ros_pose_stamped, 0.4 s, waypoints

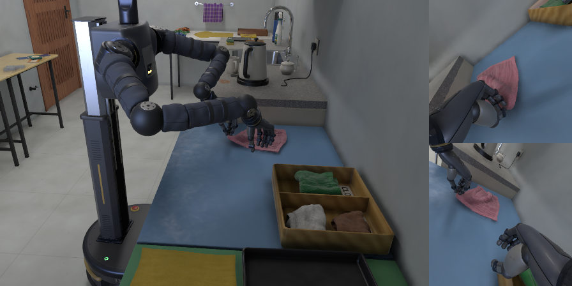R 564 -196 121, 3 6 -100, 48 87 7, 32, tips 15 23 124, 21 70 126, 4 70 125, -12 71 122, -27 73 110. L 438 72 44, 6 1 -100, -98 -18 -6, 0, tips 17 -42 123, 22 -58 126, 4 -54 124, -13 -51 121, -28 -53 110. Base. Camera 558 -1333 670, -11 89 -43, 99 14 2
right_pose: {position: {x: 0.5645, y: -0.1963, z: 0.1207}, orientation: {x: 0.250, y: 0.968, z: 0.033, w: 0.007}}
right_gripper: {position: 0.0320}
right_thumb: {thumb_x: 0.0149, thumb_y: 0.0233, thumb_z: 0.1242}
right_index: {index_x: 0.0209, index_y: 0.0703, index_z: 0.1255}
right_middle: {middle_x: 0.0041, middle_y: 0.0702, middle_z: 0.1253}
right_ring: {ring_x: -0.0125, ring_y: 0.0707, ring_z: 0.1215}
right_little: {little_x: -0.0275, little_y: 0.0731, little_z: 0.1096}
left_pose: {position: {x: 0.4376, y: 0.0715, z: 0.0444}, orientation: {x: -0.769, y: 0.638, z: -0.021, w: 0.024}}
left_gripper: {position: 0.0000}
left_thumb: {thumb_x: 0.0171, thumb_y: -0.0423, thumb_z: 0.1226}
left_index: {index_x: 0.0220, index_y: -0.0581, index_z: 0.1259}
left_middle: {middle_x: 0.0037, middle_y: -0.0537, middle_z: 0.1242}
left_ring: {ring_x: -0.0126, ring_y: -0.0508, ring_z: 0.1214}
left_little: {little_x: -0.0279, little_y: -0.0527, little_z: 0.1096}
base: {forward: 0.0000, left: 0.0000, turn_left: 0.000}

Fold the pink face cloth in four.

right_pose: {position: {x: 0.5671, y: -0.1908, z: 0.1179}, orientation: {x: 0.223, y: 0.974, z: 0.033, w: 0.006}}
right_gripper: {position: 0.0317}
right_thumb: {thumb_x: 0.0150, thumb_y: 0.0235, thumb_z: 0.1242}
right_index: {index_x: 0.0209, index_y: 0.0695, index_z: 0.1255}
right_middle: {middle_x: 0.0041, middle_y: 0.0702, middle_z: 0.1254}
right_ring: {ring_x: -0.0125, ring_y: 0.0707, ring_z: 0.1216}
right_little: {little_x: -0.0275, little_y: 0.0729, little_z: 0.1095}
left_pose: {position: {x: 0.4025, y: 0.0663, z: 0.0443}, orientation: {x: -0.735, y: 0.677, z: -0.017, w: 0.017}}
left_thumb: {thumb_x: 0.0171, thumb_y: -0.0574, thumb_z: 0.1163}
left_index: {index_x: 0.0206, index_y: -0.0448, index_z: 0.1209}
left_middle: {middle_x: 0.0041, middle_y: -0.0500, middle_z: 0.1225}
left_ring: {ring_x: -0.0126, ring_y: -0.0507, ring_z: 0.1214}
left_little: {little_x: -0.0278, little_y: -0.0527, little_z: 0.1096}
base: {forward: -0.0002, left: 0.0000, turn_left: 0.000}
